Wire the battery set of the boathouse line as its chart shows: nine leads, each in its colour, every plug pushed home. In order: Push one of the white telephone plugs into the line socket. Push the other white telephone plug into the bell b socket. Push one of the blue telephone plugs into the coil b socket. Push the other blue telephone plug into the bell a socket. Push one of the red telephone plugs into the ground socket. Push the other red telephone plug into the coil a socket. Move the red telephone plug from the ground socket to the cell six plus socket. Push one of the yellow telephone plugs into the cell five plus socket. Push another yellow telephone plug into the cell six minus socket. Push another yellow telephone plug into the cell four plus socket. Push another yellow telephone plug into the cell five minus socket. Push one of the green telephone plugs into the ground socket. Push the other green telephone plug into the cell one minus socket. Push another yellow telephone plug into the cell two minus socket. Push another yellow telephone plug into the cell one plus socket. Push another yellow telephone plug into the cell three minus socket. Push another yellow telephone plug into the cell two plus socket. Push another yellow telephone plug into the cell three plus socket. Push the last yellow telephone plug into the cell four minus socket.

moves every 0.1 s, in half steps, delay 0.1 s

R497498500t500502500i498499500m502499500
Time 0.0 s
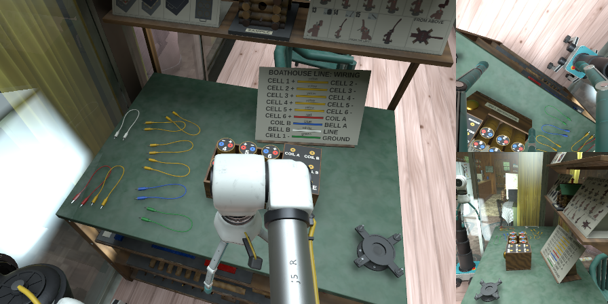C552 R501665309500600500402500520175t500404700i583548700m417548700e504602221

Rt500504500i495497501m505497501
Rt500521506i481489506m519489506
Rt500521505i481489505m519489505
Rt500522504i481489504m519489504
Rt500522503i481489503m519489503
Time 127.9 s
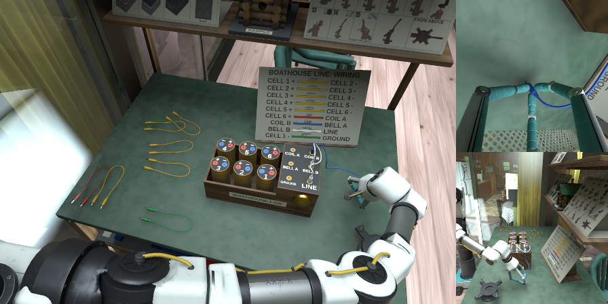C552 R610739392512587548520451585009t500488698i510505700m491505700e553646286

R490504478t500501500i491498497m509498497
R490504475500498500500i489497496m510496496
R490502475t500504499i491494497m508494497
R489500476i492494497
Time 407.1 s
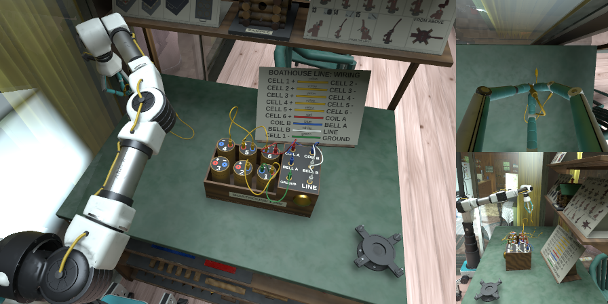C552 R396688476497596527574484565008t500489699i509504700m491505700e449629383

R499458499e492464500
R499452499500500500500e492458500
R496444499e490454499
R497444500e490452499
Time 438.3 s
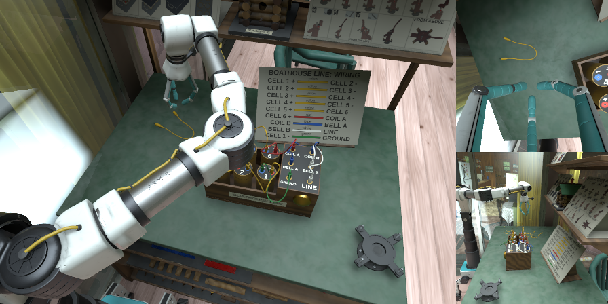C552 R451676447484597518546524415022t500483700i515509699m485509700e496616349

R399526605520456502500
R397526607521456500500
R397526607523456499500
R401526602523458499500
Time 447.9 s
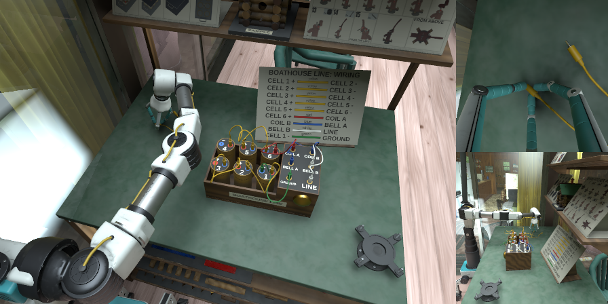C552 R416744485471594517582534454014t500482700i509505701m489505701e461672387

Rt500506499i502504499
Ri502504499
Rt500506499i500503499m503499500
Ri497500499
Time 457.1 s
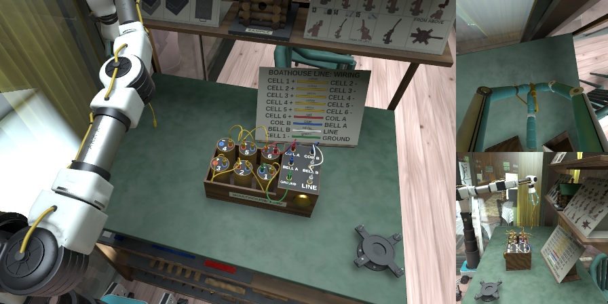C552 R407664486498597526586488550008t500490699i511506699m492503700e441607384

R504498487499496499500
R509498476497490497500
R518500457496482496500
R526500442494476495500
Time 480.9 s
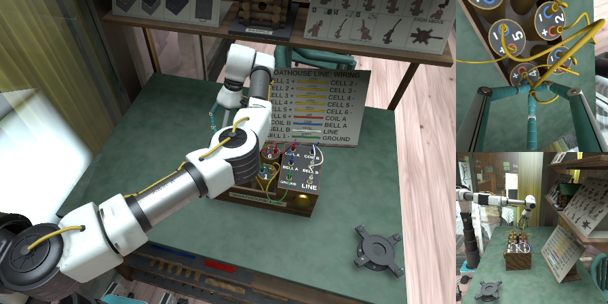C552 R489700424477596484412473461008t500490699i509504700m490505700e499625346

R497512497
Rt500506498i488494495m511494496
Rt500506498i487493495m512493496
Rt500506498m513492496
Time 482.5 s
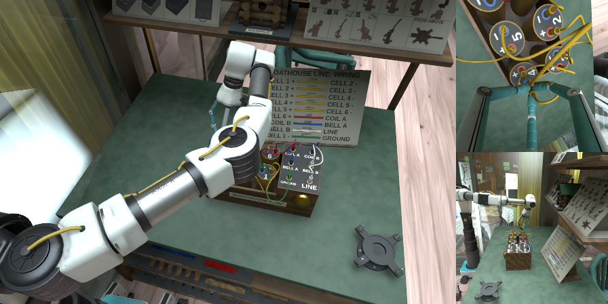C552 R489697424478596484412473461008t500490699i508504700m490505700e499624346

R496504496503500500500t500505498i490496496m509496496
R496510496506500503500m510495496
R496514496
R497512497
R496510499
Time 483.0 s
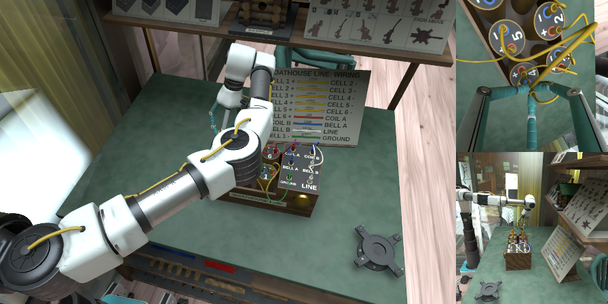C552 R489699424477596486412473460008t500490698i508504700m490505700e500625345

R497510500
R497510497
R497512497
Rt500506499i488494496m511494496
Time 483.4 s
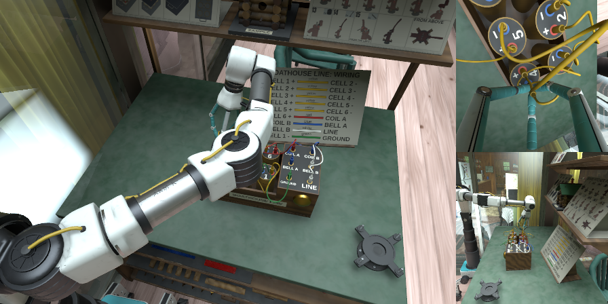C552 R488700424476596486412473460007t500490698i508504700m490505700e500625345

Rt500507498i487493495m512493495
Rm513492495
hold
Rm513492495
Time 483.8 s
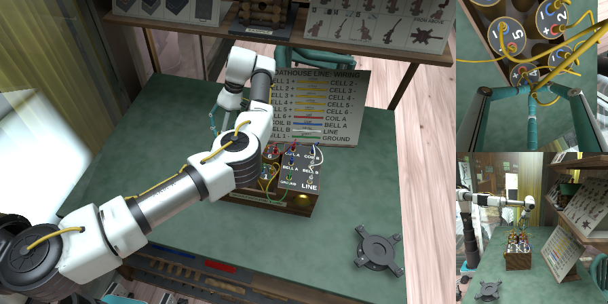C552 R488701424476596486412473460007t500492698i508505700m490506700e500626345

hold
R498506496
R498498496
R500494497
R501494499
R501494499
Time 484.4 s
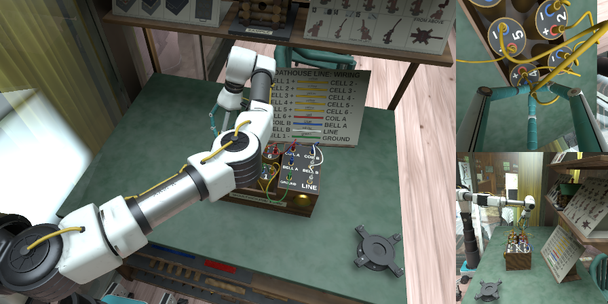C552 R489700424476596486412473460007t500491698i508504700m490506700e500626345

Rt500504499i490495496m509495496
hold
hold
Rm510495497
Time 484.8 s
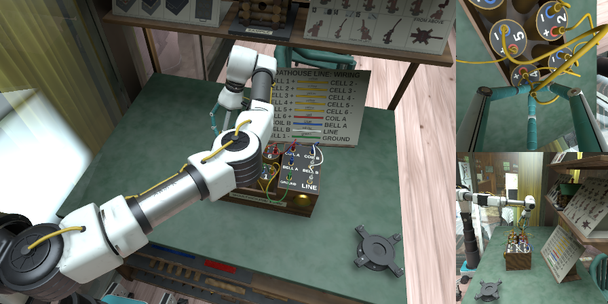C552 R489700424476596486412473460008t500491698i508504700m490506699e500625345

hold
hold
hold
R497500497
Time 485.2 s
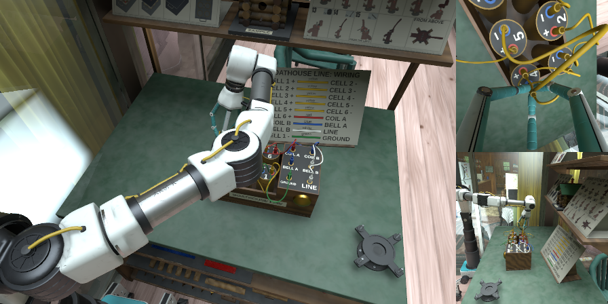C552 R489700424476596486412473460008t500491698i508504700m490506700e500625345

R497504497
R497508497
R497512497
R500514497
R499516499
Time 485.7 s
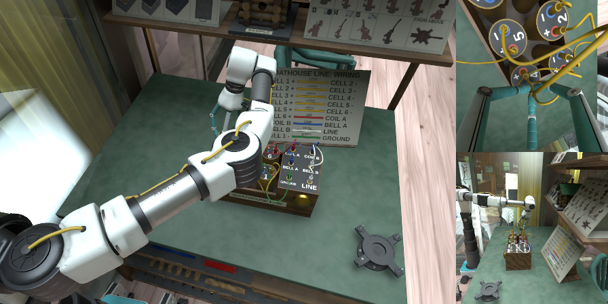C552 R489701424476596486412473460008t500491698i508504700m490506700e500626345

R499516499t500506499i488494496m511494496
R497514497t500506498i487493495m512493495
Rt500507498m513492495
Ri487492495
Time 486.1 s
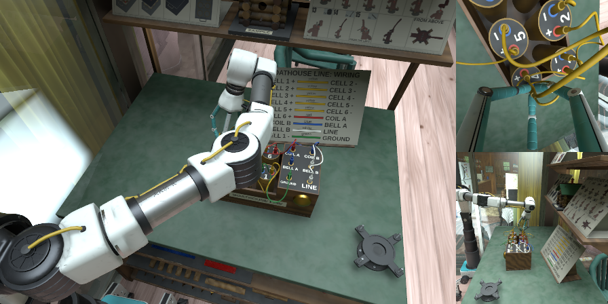C552 R489703424476596486412473460007t500491698i508505700m490506700e500626345

hold
hold
R497504497t500505498i489493495m511493495
R497500497t500500499i495497498m505497498
R496498499t500494501i503502499m498501499
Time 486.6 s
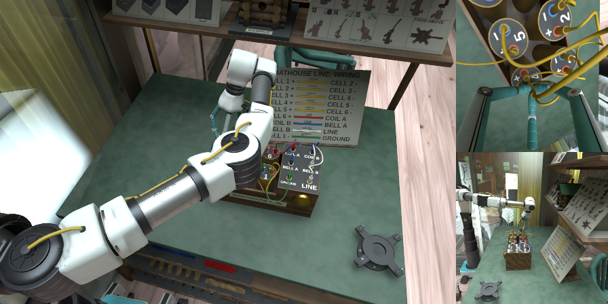C552 R489703424476596486412473460007t500492698i508505700m490506700e500627345

R496496499501500496500t500493502i506504500m496502500
R490484496514500475500t500493502i506504500m496502500
R484470491526500453500t500494501i505504500
R483462489529500453500i504503500
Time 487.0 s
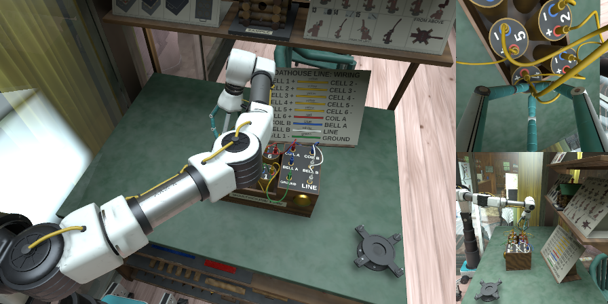C552 R489703424480597487412476460017t500485699i513507699m487508699e501626344

R487466491t500497500
R494480497t500500501i501500501
Rt500502500i499499500
Ri498499500
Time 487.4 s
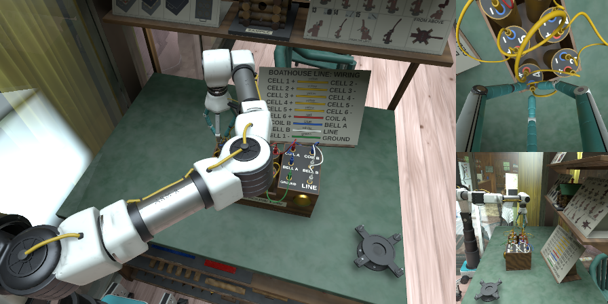C552 R489697424500600500409500458023t500481700i516510699m485508699e505620336

hold
hold
hold
hold
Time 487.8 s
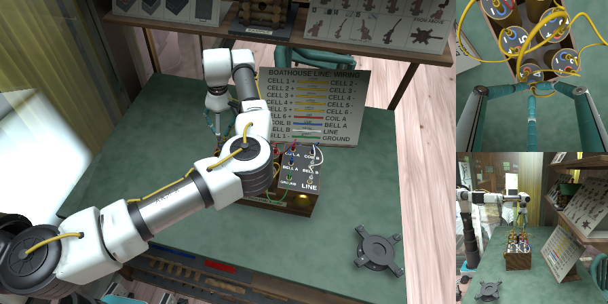C552 R489697424500600500409500458021t500483700i514509699m485508699e505620336

hold
Rt500506500i496498500m504498500
hold
Rt500506500i496498500m504498500
Rt500503500i496497500m504498500
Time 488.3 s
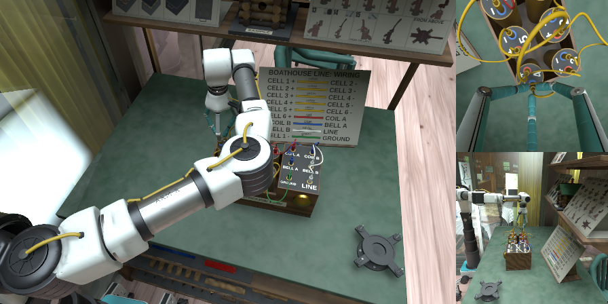C552 R489697424500600500409500458012t500489700i511507699m489506699e505620336

Rt500503499i497498499m503498499
Rt500511496i487492495m513492495
Rt500502500i499499500m501499500
Rt500506498i491495497m509495497
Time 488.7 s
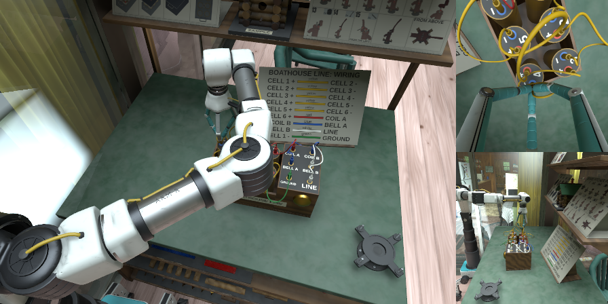C552 R489697424500600500409500458003t500493699i507504699m493504699e505620336

Rt500512495i485491493m515491493
Rt500510496i486492494m513492494
R497500497t500507497i490494496m510494496
R497504497t500507498i491495497m509495497
R497508497t500506498
R499512499i491496497
R500516497t500505498i492496497m508496497
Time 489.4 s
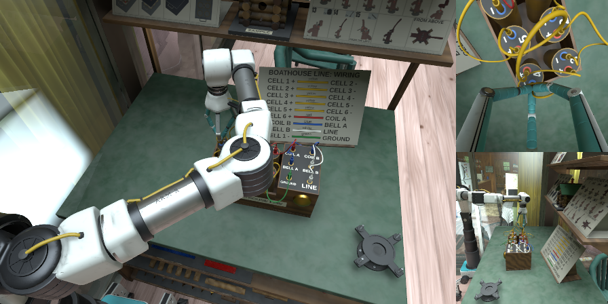C552 R489697424500600500409500458001t500494698i507504699m493504699e505620336

R500522497i493496497m507496497
R501524496t500505499
R501526496t500507498i490495497m510495497
R503526497t500511496i485492494m515492494
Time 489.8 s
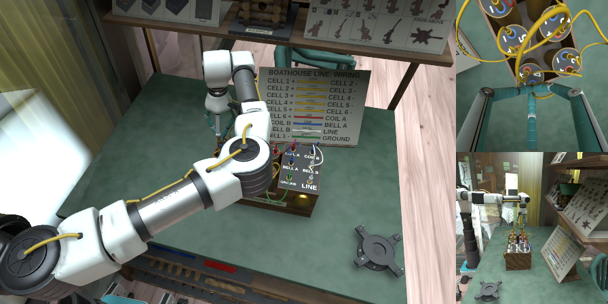C552 R489699424499600501409500458002t500494698i507504698m493503698e505621336

Rt500513495i483491493m517491493
R500516497t500511496i484491494m516492494
Rt500511496
hold
hold
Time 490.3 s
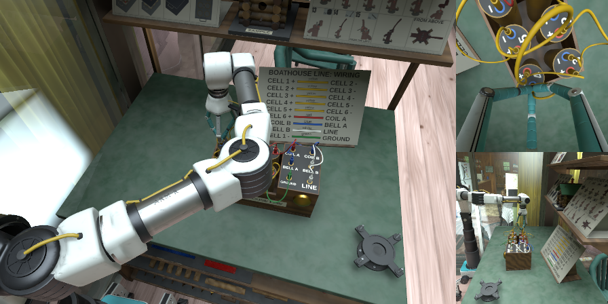C552 R489700424499600500409500458001t500495698i507504698m493503698e505621336

R500504497t500509497i486492495m514493495
R500496497t500496499i499500498m501500498
R500494497t500480501i514509501m486509501
Rt500475501i521512501m479513501
Rt500479502i520512502m480512502
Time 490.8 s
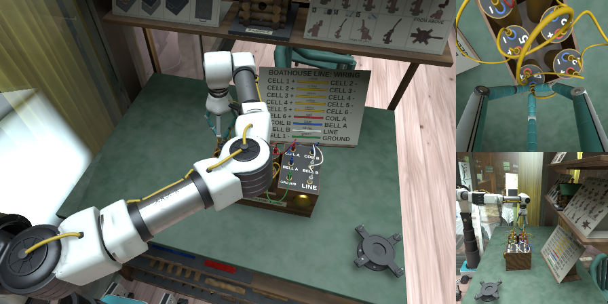C552 R489700424500600500409499458021t500482698i514508698m486508698e505621336

R496490496t500491501i511506501m490505501
R496472496501500499500i505503500m498501500e501486496
R496446499i503502500e499474499
R496424499
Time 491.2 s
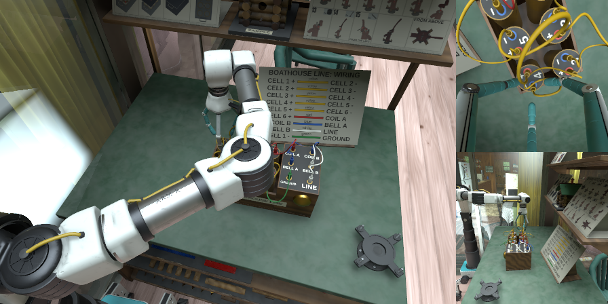C552 R489697424500600500409500458053t500468700i529517699m472516700e505621336

R494414497i501500501
R497410497i499500501
R497408497501500499500i498499500
R494408497
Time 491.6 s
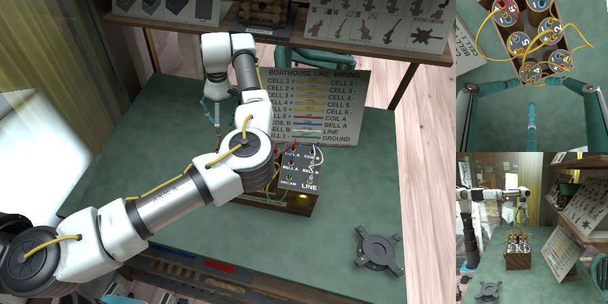C552 R489684424500600501409500458053t500467700i530517700m472516699e504615336

R488408495
R470416489
R447426481501500499500
R418448471
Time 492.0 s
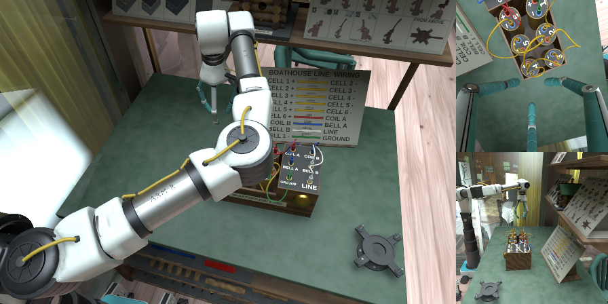C552 R487669423500600501409501458053t500467700i529517700m472516699e503610336

R401468464
R389484458501500501500
R386492459501500501500e500492497
R385494457
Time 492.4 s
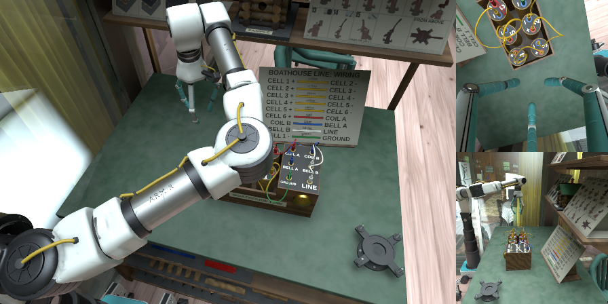C552 R471664418501600503409502459053t500467700i529517700m472516699e503607335

R385492457501500501500
R383492459
R388492460501500501500
R402494465
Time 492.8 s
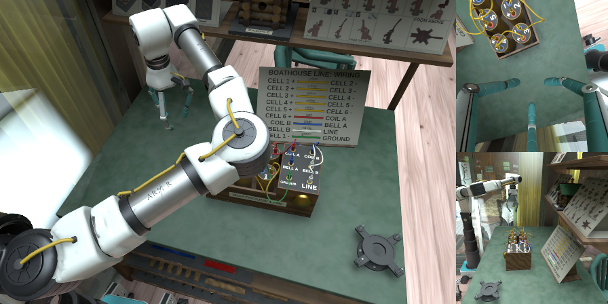C552 R453663411501600504409503459053t500467700i529517700m472516699e502605336

R422494472
R452496481500500500500
R475498488
hold
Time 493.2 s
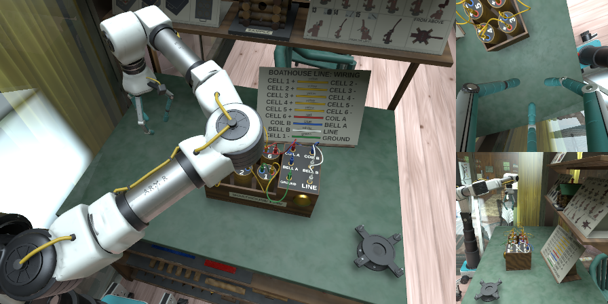C552 R441662407501600505409503459053t500467700i529517700m472516699e499604340

hold
hold
hold
hold
